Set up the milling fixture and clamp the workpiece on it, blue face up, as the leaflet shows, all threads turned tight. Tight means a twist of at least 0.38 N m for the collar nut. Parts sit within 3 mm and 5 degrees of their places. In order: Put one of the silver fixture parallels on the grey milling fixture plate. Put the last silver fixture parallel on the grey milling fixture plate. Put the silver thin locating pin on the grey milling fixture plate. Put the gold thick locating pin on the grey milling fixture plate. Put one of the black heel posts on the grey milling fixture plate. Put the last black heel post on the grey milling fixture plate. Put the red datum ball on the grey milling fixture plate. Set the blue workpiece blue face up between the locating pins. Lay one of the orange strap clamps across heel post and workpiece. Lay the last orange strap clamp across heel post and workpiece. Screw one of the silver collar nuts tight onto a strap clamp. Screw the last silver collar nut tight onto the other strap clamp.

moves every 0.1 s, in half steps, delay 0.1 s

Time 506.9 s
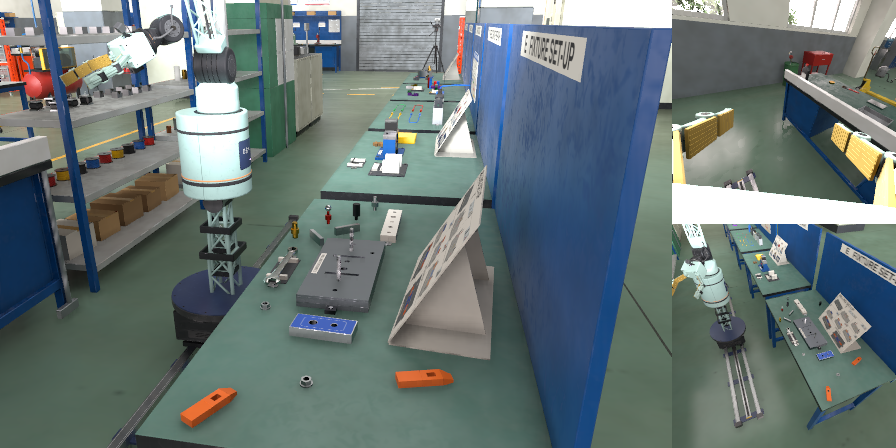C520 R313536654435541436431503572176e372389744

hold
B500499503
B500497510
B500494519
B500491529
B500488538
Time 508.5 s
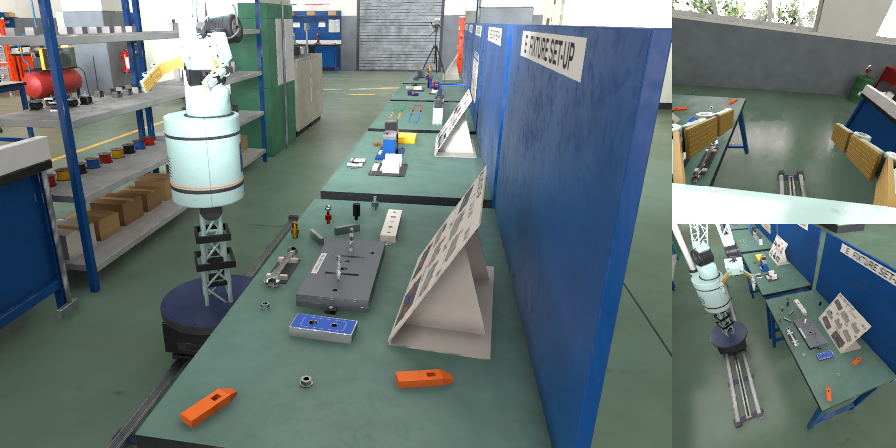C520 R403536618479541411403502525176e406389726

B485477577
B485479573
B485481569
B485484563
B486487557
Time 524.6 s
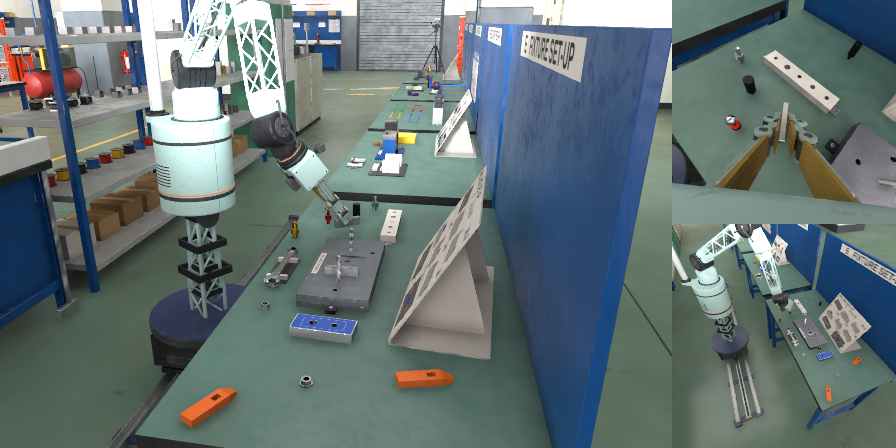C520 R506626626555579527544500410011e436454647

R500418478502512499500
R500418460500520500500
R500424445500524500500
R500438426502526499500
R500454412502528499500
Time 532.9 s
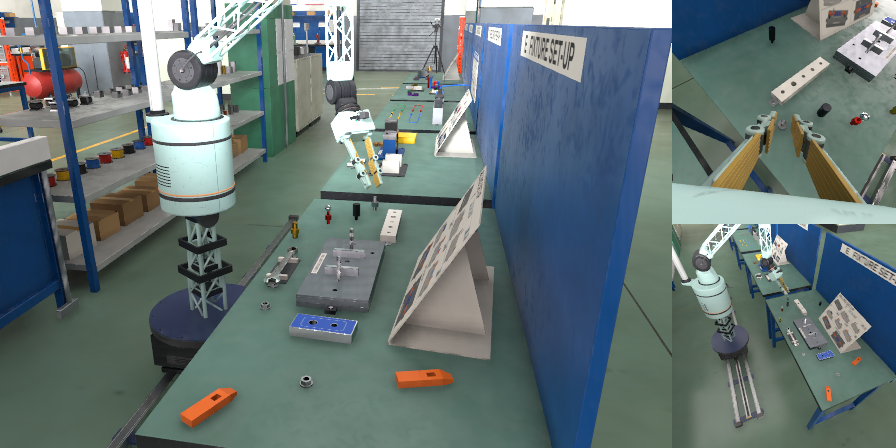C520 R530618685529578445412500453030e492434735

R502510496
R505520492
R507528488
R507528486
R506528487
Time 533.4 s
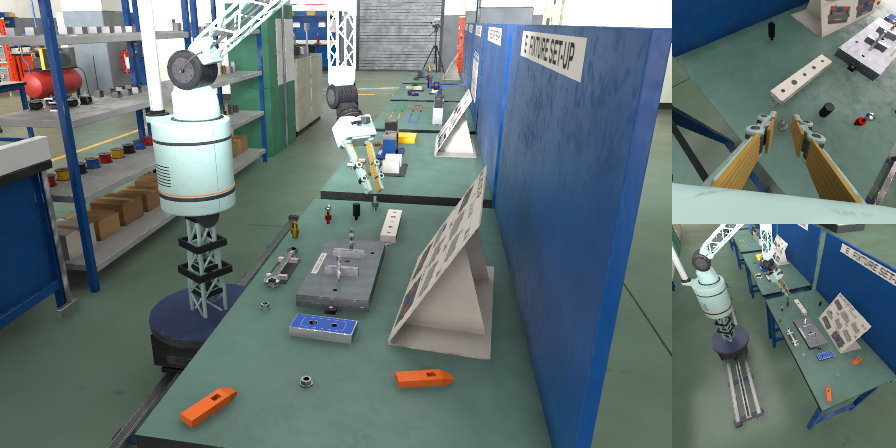C520 R532623682529578445412500453030e495440732

R503526491
R504516495
R504512495
hold
hold
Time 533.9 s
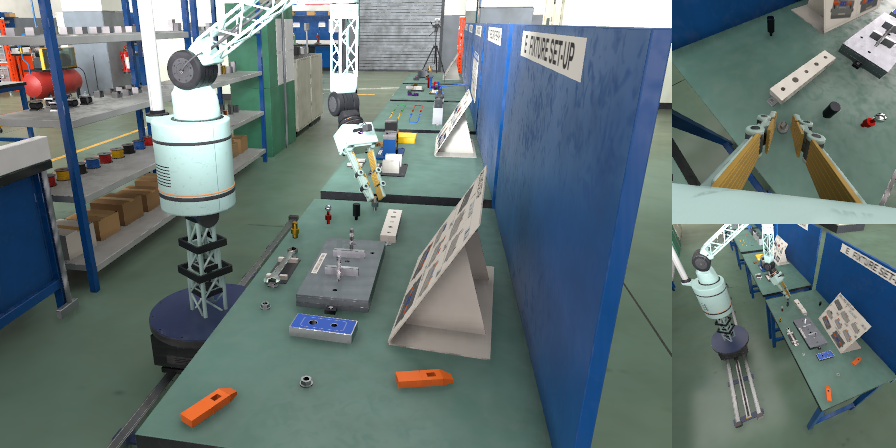C520 R532628680529578445412500453030e498444730

R500500500
hold
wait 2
R500500500500500500479
hold
hold
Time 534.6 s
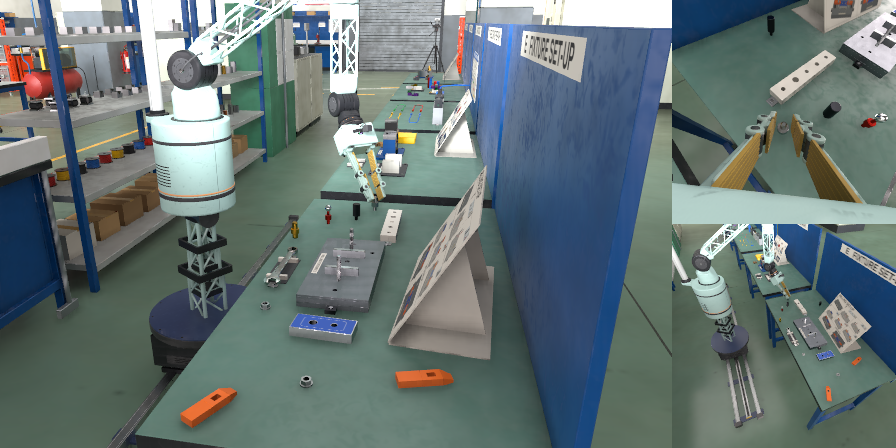C520 R532628680529578445412500453030e498444730

hold
hold
hold
R500492500
R500478500500500500497
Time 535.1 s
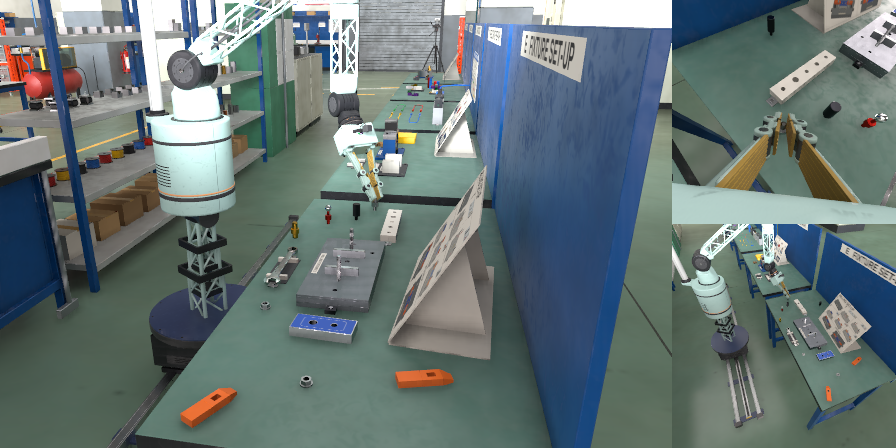C520 R532628680529578445412500453011e498444730

R500460500
R499442498
R498424489
R494410475500502500500
R489410457501504502500
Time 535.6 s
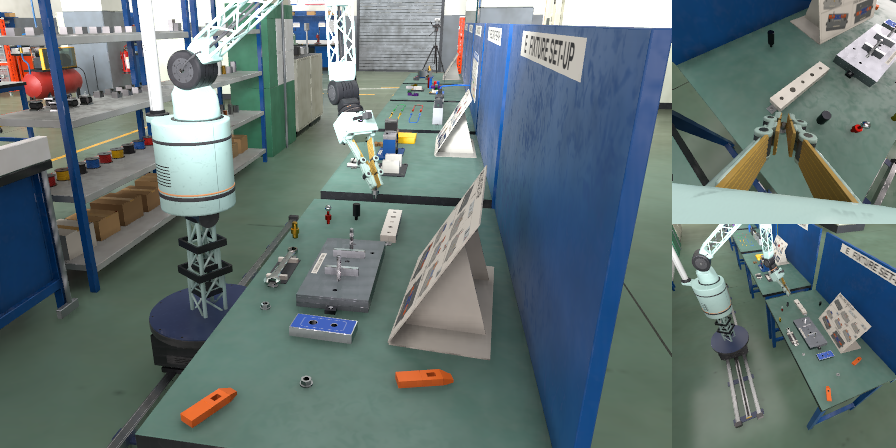C520 R532613679530578445412500452011e485428731

R486420438501504502500
R484436420500504500500
R481456408499506498500
R478474400
R479488397497504499500
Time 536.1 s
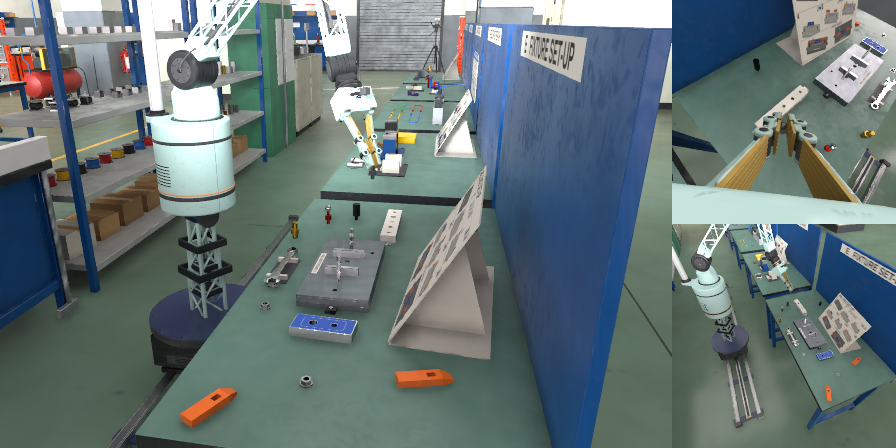C520 R528595658527579445410500456011e469417720

R476496396498504501500
R476498396497504499500
R476498396497506499500
R478498395497506499500
R478500395
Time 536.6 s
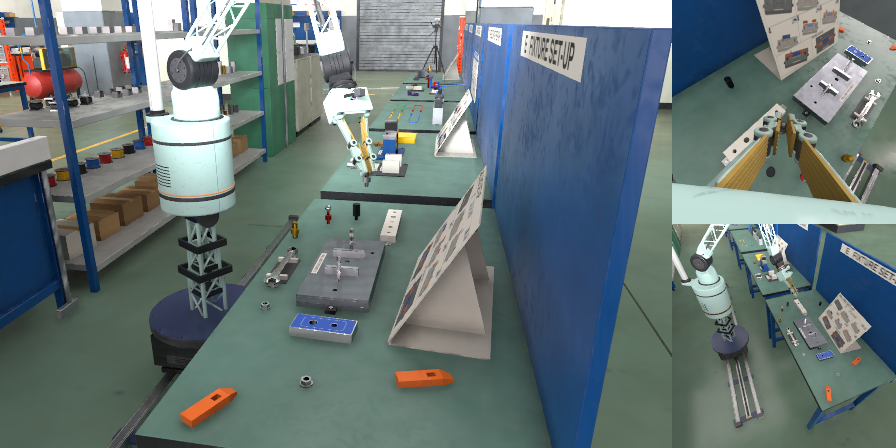C520 R521594629525579444408500460011e461419703

R476500396497504499500
R477500398499506498500
R478498395
R477498394497504499500
R478500395497504499500
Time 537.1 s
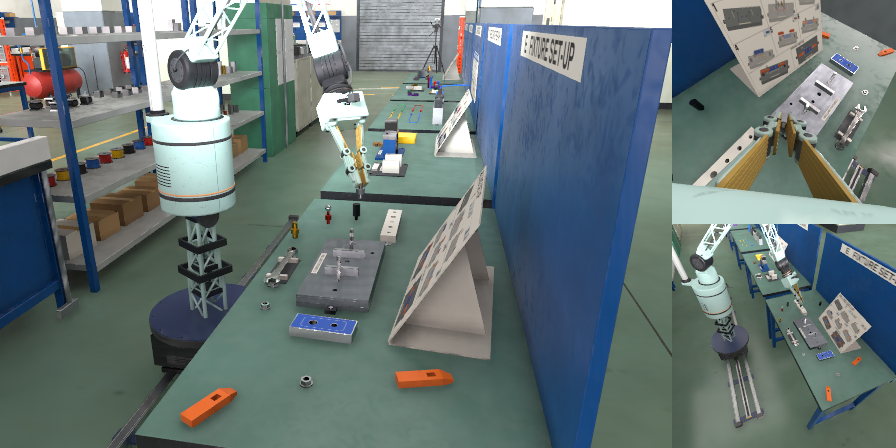C520 R515594600523579444407500463011e454425687

R479504397497504499500
R477510398496504498500
R480524401496506498500
R481540408
R486556423497504499500
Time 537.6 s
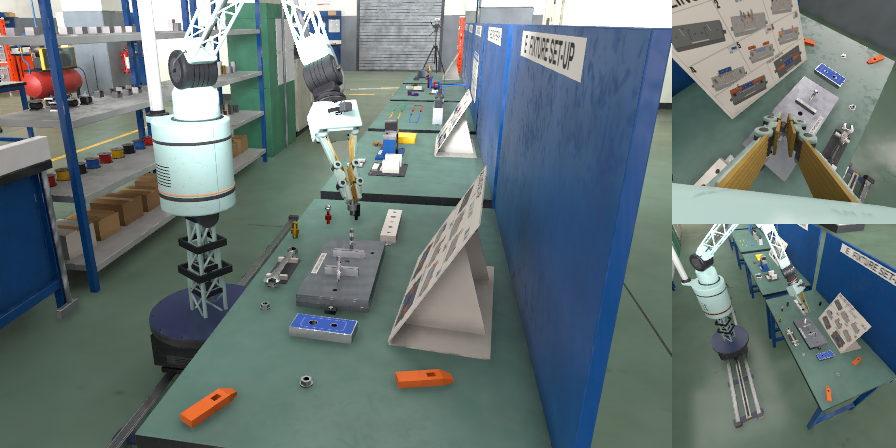C520 R509598572520579443406500467011e450435671

R490568444
R497568469
R499560484
R502548496
R502538503
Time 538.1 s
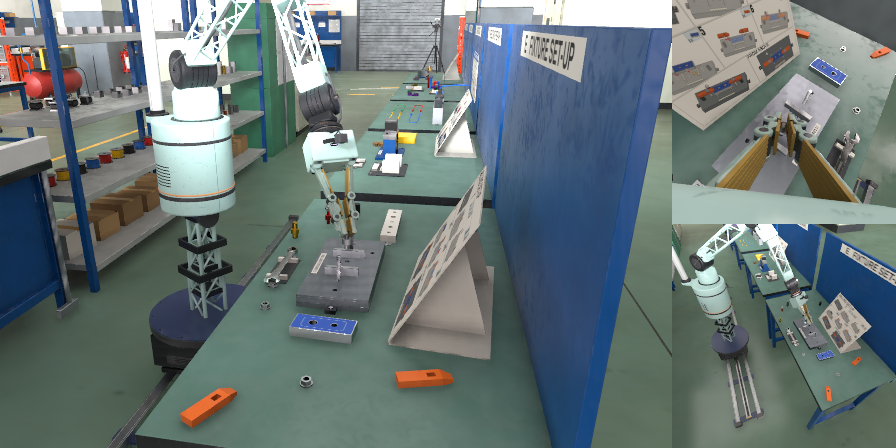C520 R506615561520579442405500468011e452450660

R502524503
hold
hold
hold
hold
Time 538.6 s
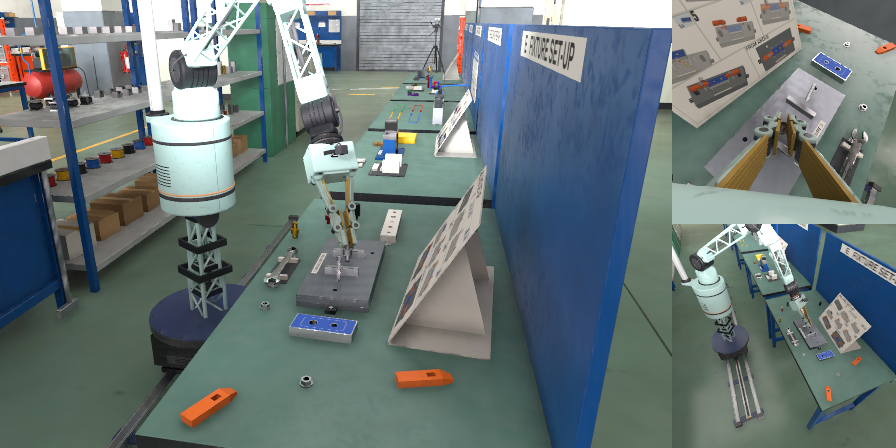C520 R507619561520579441405500468011e454452659

R497504499
R497508499
R500508500
R500504500
R500502500
R500506500
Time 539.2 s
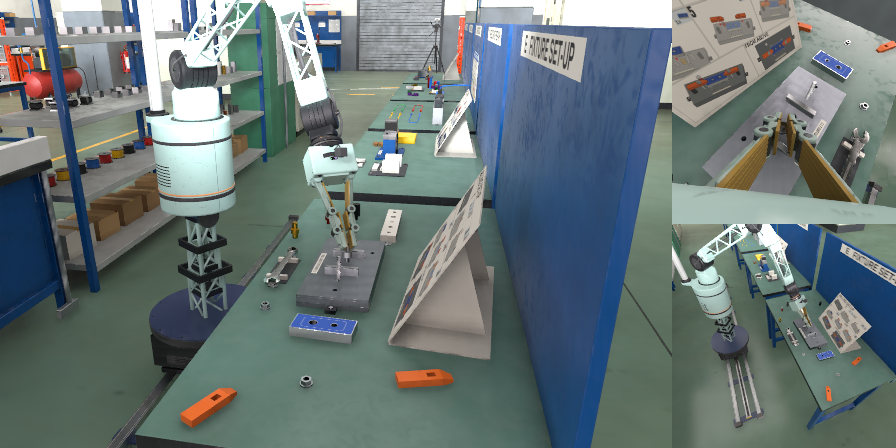C520 R506621561520579441405500468011e454453659

R500510500
R500512500
R500512500
R500510500
R500508500
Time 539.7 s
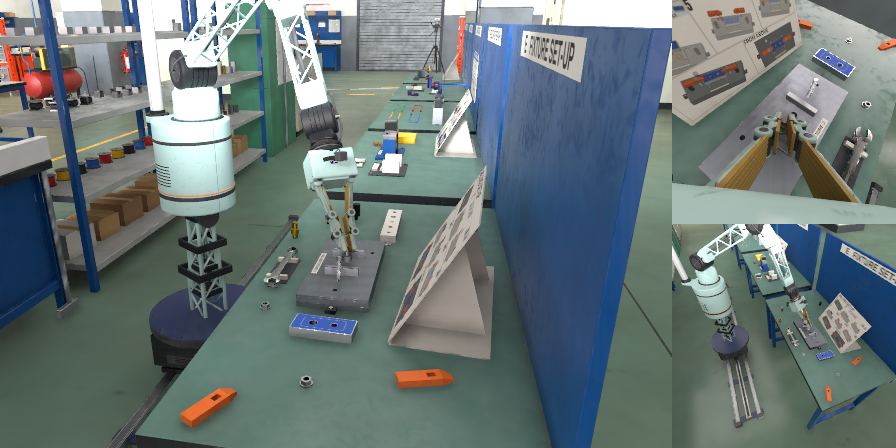C520 R506624561520579441405500468011e455455658

R500506500
hold
hold
hold
R500504500500500500523
hold
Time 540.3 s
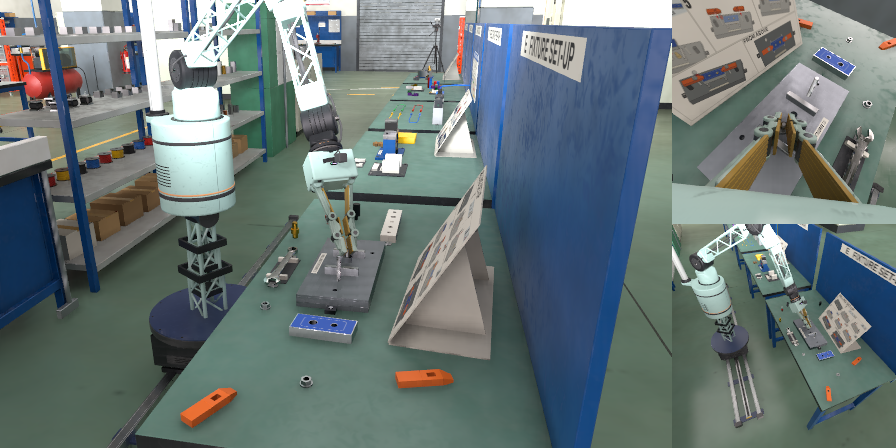C520 R506624561520578441405500468011e455456658

hold
hold
hold
hold
R499492503
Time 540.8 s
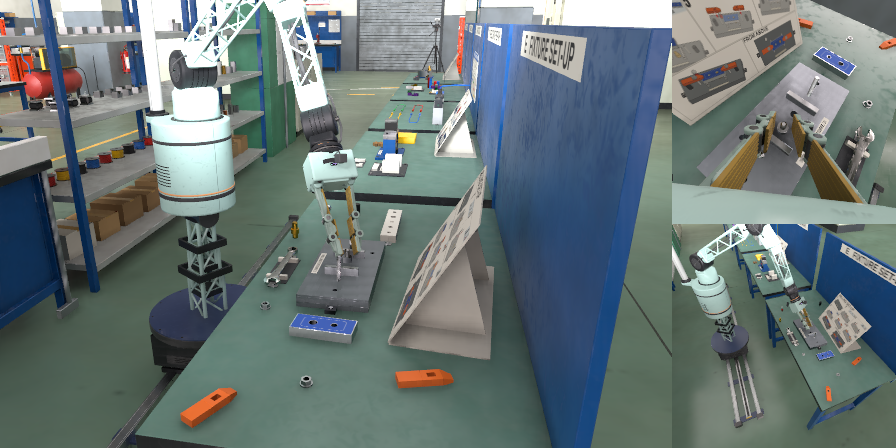C520 R506625561520579441405500468034e455456657

R497476507
R497456509
R497440509
R490434521501502502500
R478440543501506502500
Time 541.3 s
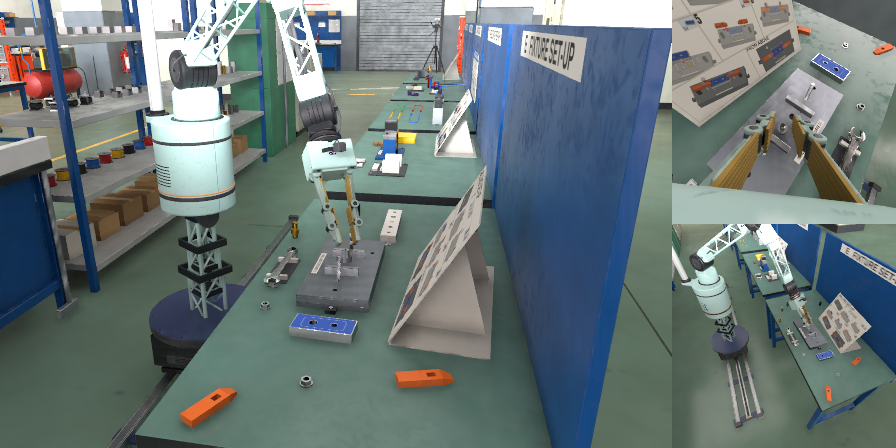C520 R506614563520578441405501468034e451445663

R464456563500506500500
R454476577501508502500
R451490583501508502500
R452498588499508503500
R449502587502508503500
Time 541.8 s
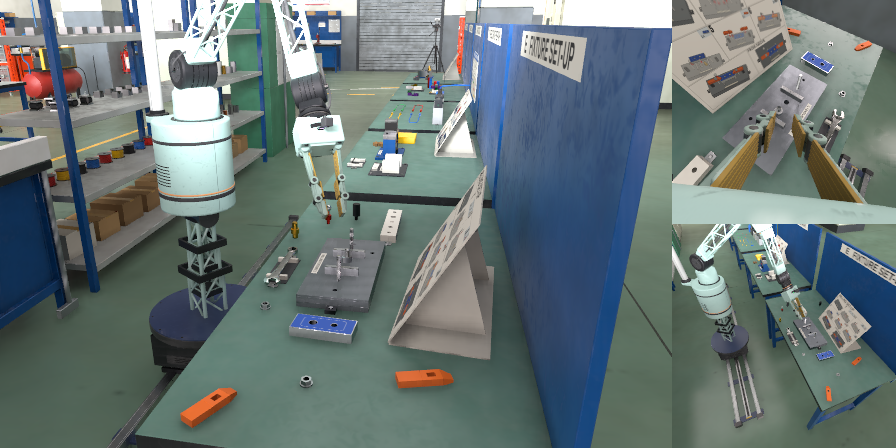C520 R495605583517578440404501474034e449432674

R449502587502508503500
R446502587502508503500
R449504587502508503500
R450508585502508503500
R450514585502508503500
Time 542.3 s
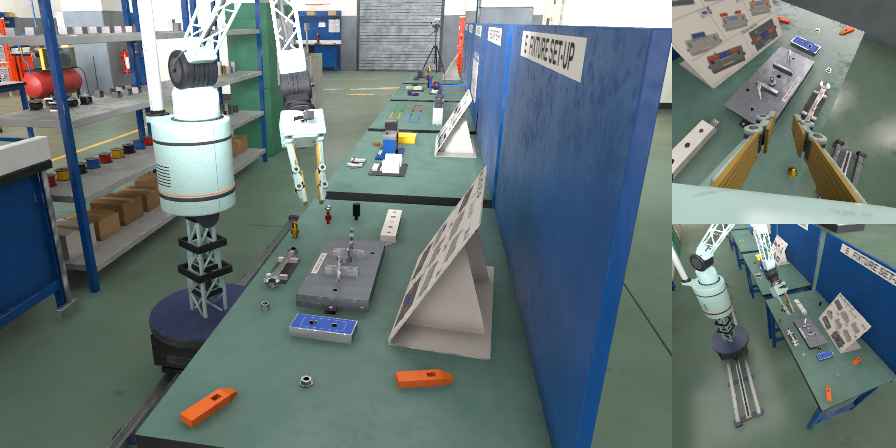C520 R482605607514578439402501479034e450425682

R454518580502508503500
R458526567502508503500
R468536549502506503500
R479542530
R488542515
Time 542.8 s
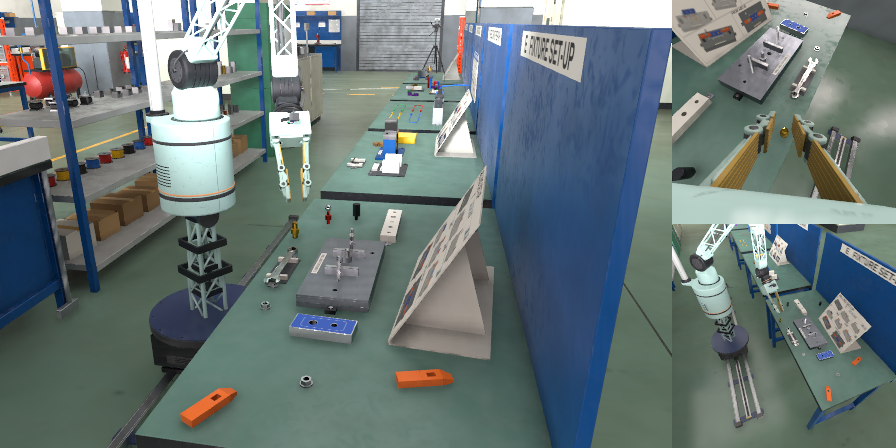C520 R471612625510578438401501484034e456429683

R496534500501502502500
R501522497
R501508497
hold
hold
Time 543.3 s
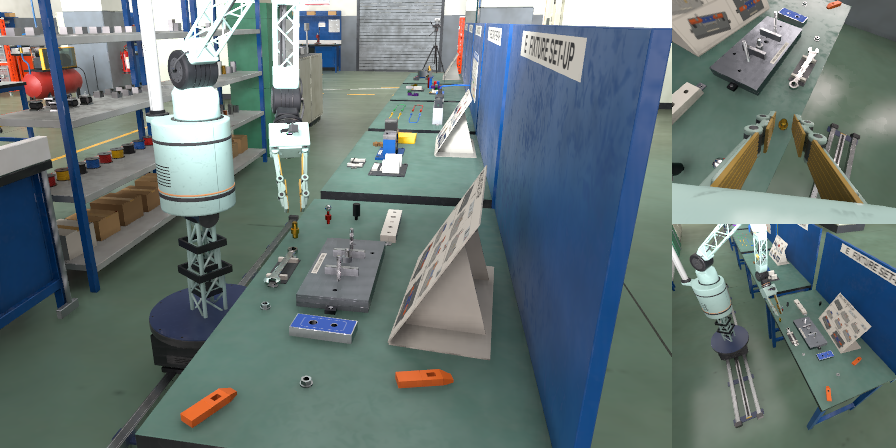C520 R470618625509578438401500485034e459434681

hold
R500510496
R500520488
R502530485
R500530486
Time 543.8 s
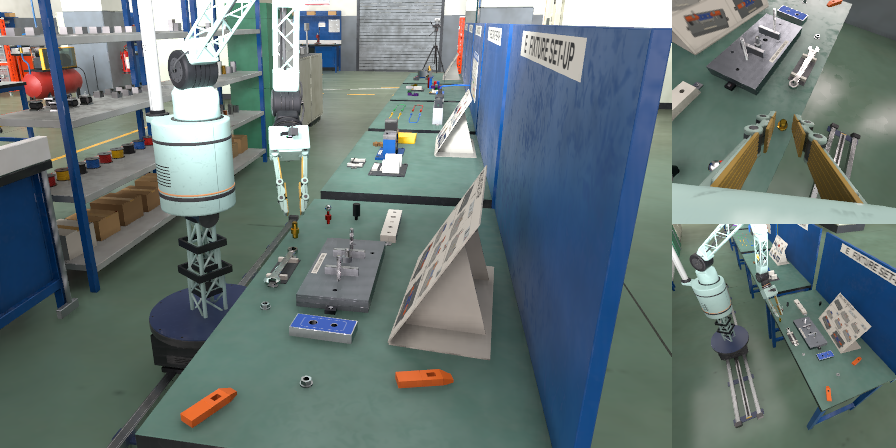C520 R470622623509579439401500485034e460437678

R501528487
R501524487
R502518492
R500512496
R499506498
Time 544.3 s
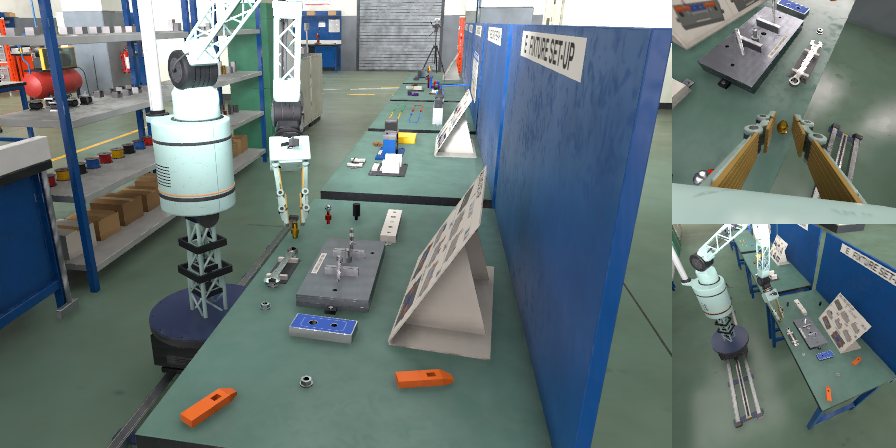C520 R470628620509578439401500485034e461443673

hold
hold
R500500500500500500478
hold
hold
hold
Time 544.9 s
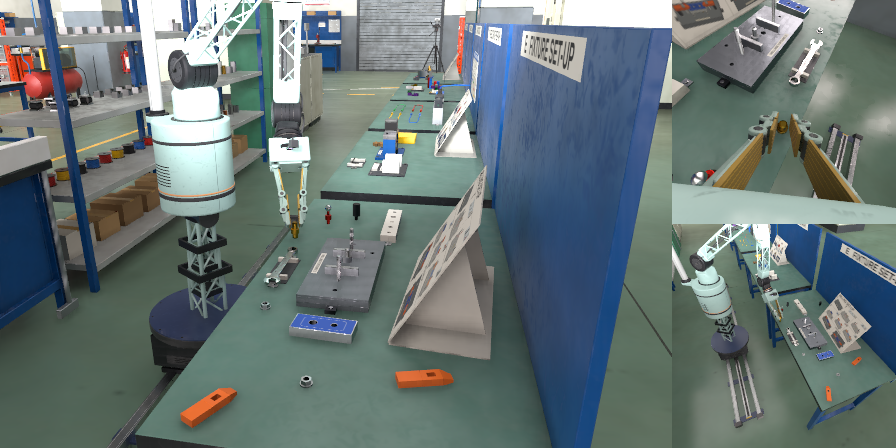C520 R470628620509578439401500485016e461443673

R500498500
R500486500
R502470499
R505454492
R509442480500498500500
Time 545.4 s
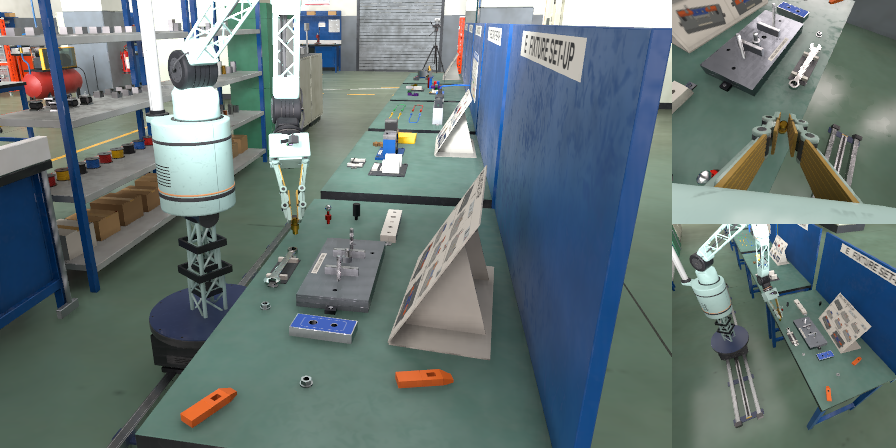C520 R471622619509578438401500485015e459438676

R519440459500496500500
R531444437500494500500
R541460419500494500500
R544474413499494498500
R544486410498494497500
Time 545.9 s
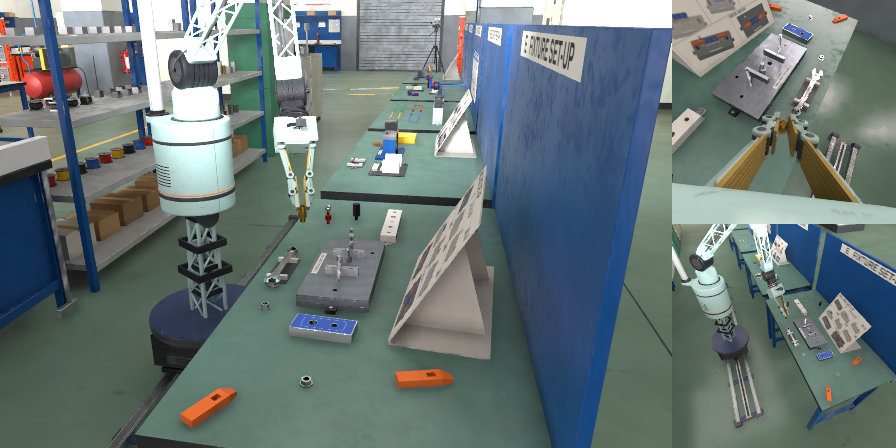C520 R479610602511579440402499481015e449429677

R544492410498492497500
R544496410496492498500
R543500408496492498500
R543500408496492498500
R543500408498492497500
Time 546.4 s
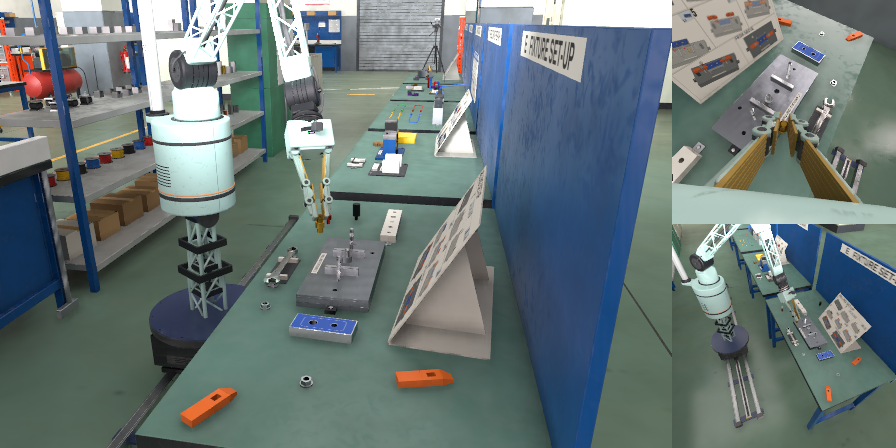C520 R491609579514579441403499476015e448434670

R544504410498492497500
R541508412496492498500
R536512420496494498500
R532520432496496498500
R524526452496496498500
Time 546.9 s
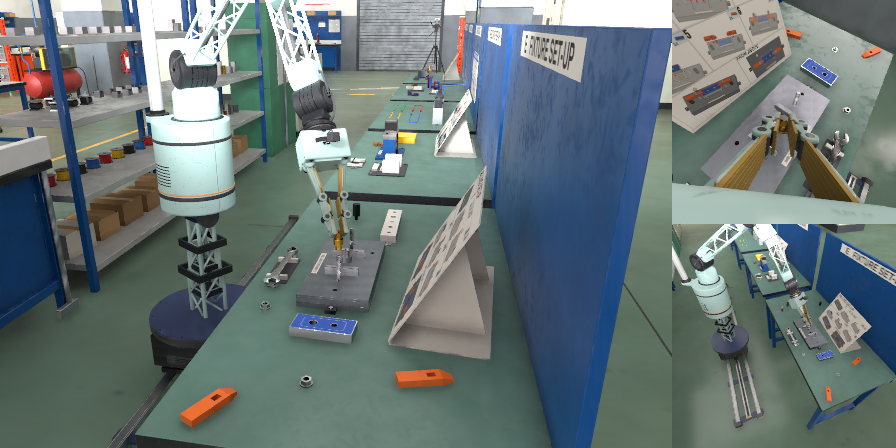C520 R503612554518580442405500470015e448448659

R513536472
R507530488
R503526498
hold
R498504501
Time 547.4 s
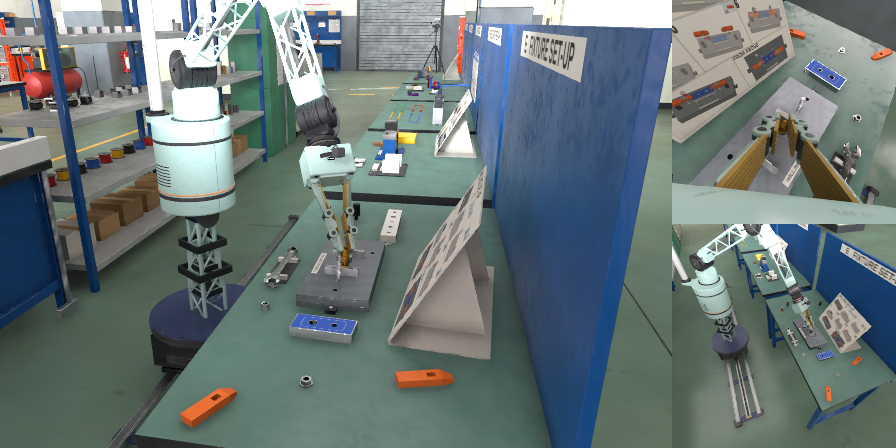C520 R505619550520578441405500469015e450455655

hold
hold
hold
hold
R500504500
R498508501
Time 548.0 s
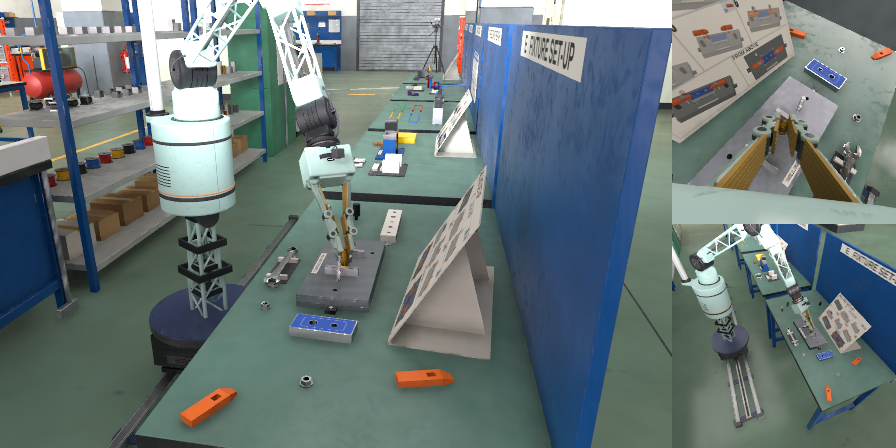C520 R504619551520579441405500469015e450455655

hold
R500504500
R500506500
R500508500
R501510502
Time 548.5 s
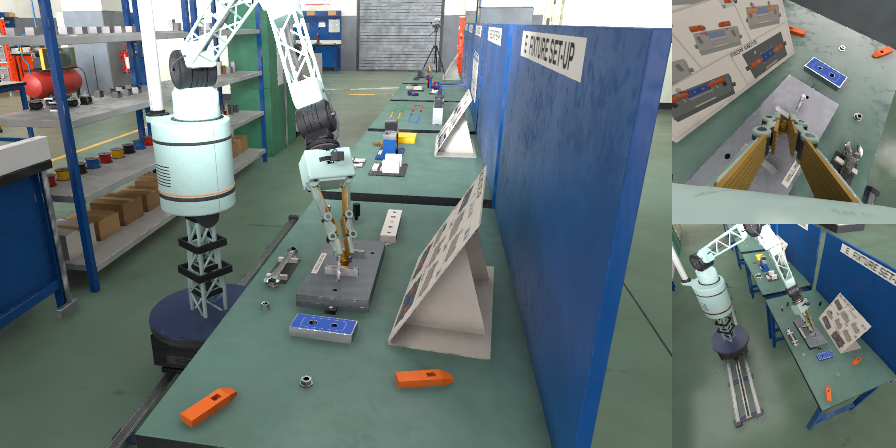C520 R504621551519579441405500469015e451456654

R500512500
R500512500
R502508499
R500506500
R500504500
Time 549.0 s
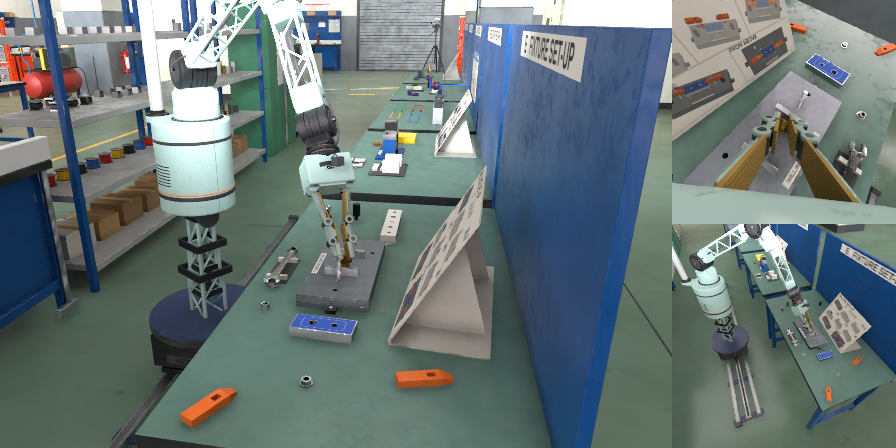C520 R504624551519578441405500469015e451459653

R500504500
hold
hold
R500504500500500500527
hold
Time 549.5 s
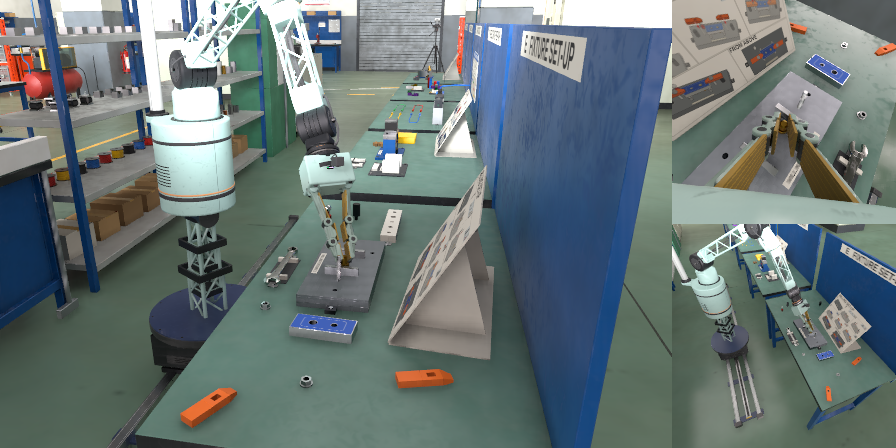C520 R504624551519578441405500469015e451459653

hold
hold
hold
hold
R499490503
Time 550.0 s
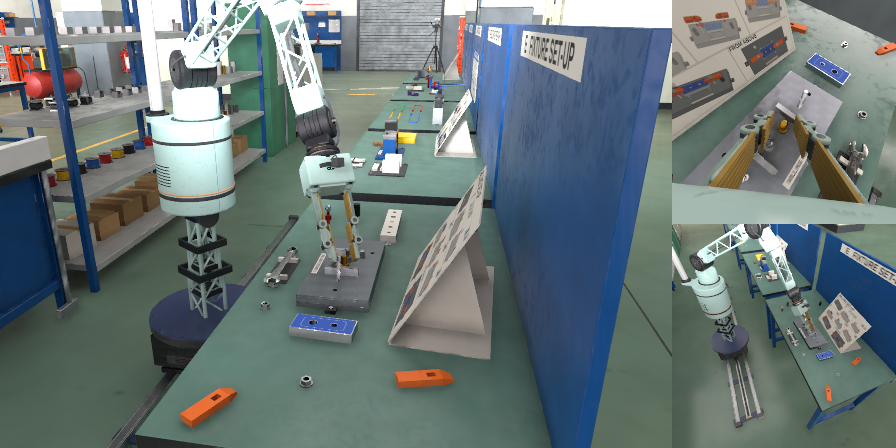C520 R504625551519579441405500469042e452459653

R497474507
R497454509
R497438509
R498438530500498500500
R502448563500496500500
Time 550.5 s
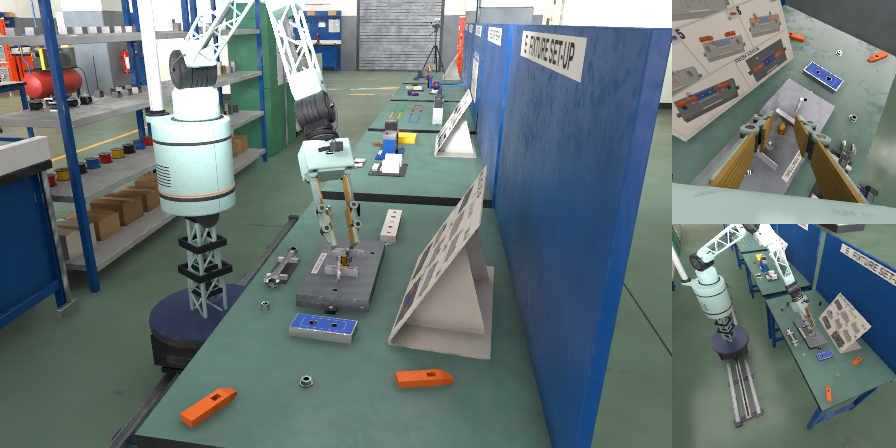C520 R504612554520578441405500468042e449448659

R506466587501496502500
R506484598501496502500
R507496603501496502500
R507500603501496502500
R507502603501496502500
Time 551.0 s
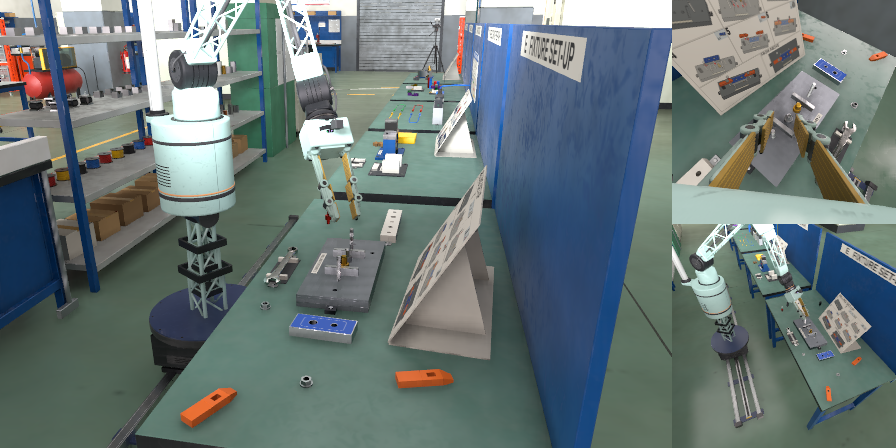C520 R506606581523577441407500464042e452436672

R505502601
R508504604504496502500
R509504603504494502500
R507502603
R507504603503496501500
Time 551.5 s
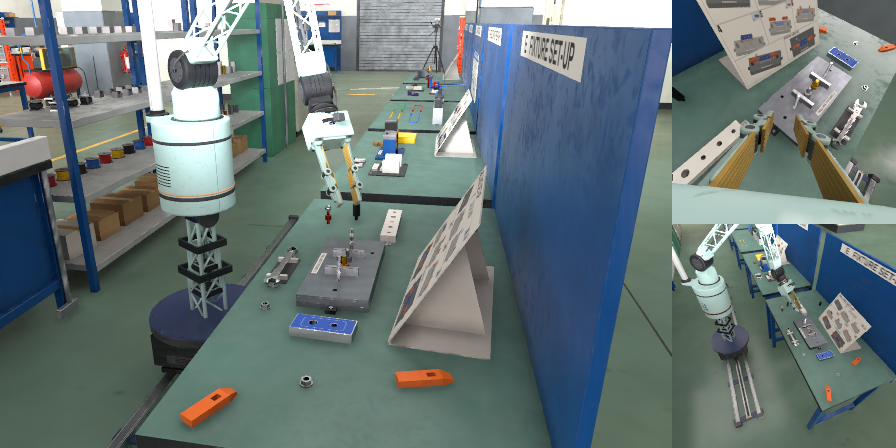C520 R508606606525577442408500460042e457430682

R509504603501496502500
R508502602501496502500
R509504603501496502500
R507504603503496501500
R509508603503494501500
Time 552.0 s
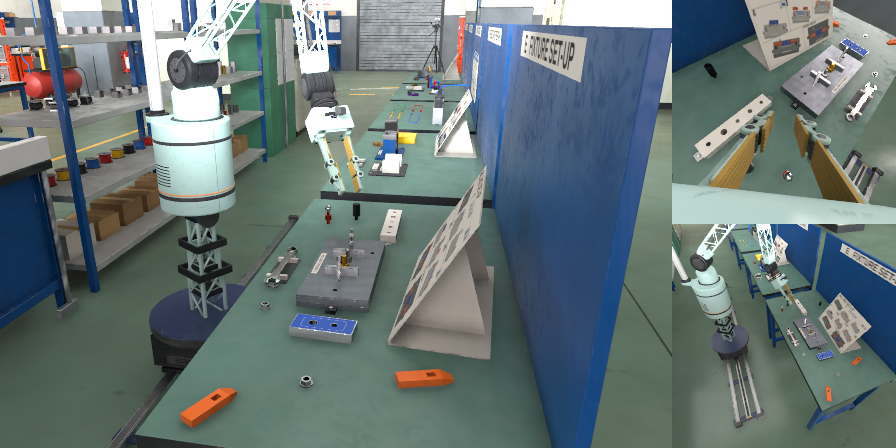C520 R510606637528577443410500456042e467426700

R510512601
R510520593501496502500
R510530582501496502500
R507540559503496501500
R507548533
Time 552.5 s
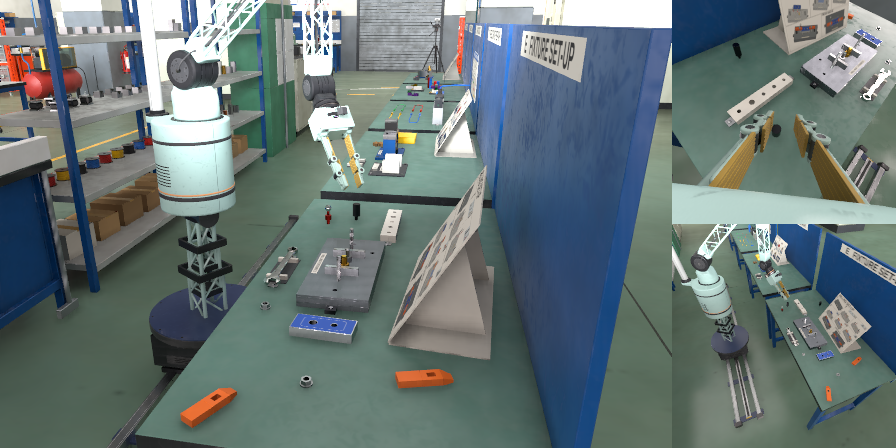C520 R513613660530577444412500453042e479430713

R504544514
R503534505
R502522499
hold
hold
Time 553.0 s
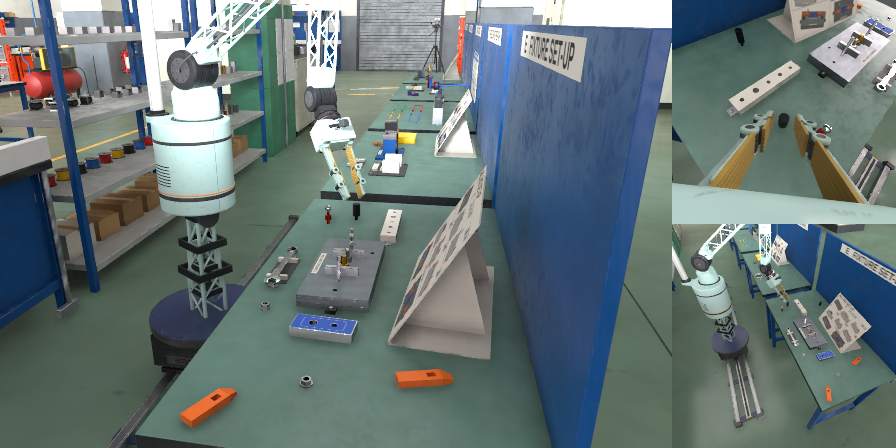C520 R513621662530578444412500453042e485437711

hold
hold
R502510496
R503520491
R506530487
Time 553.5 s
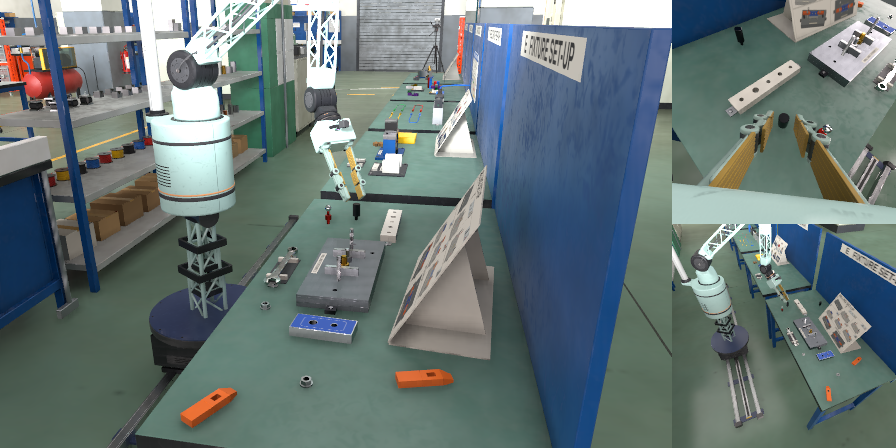C520 R514623661530578445412500453042e485439710

R506532487
R507528488
R506524491
R503516493
R503510493
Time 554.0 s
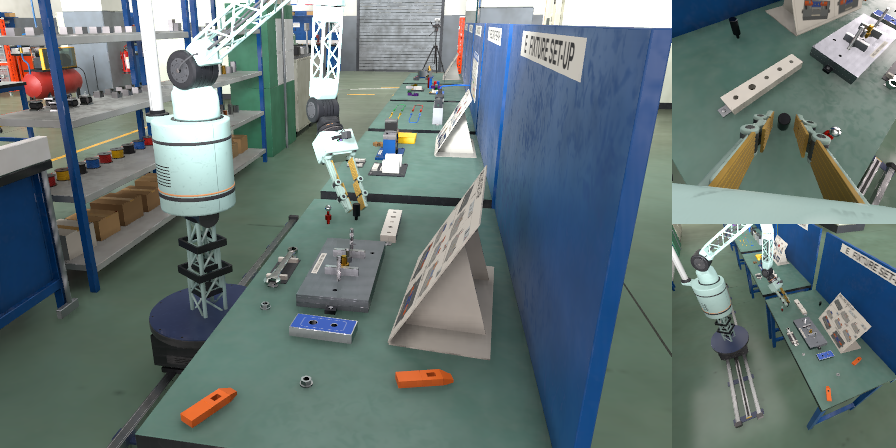C520 R515630658530578445412500453042e489446706

R501506497
hold
hold
R500500500
R500500500500500500478
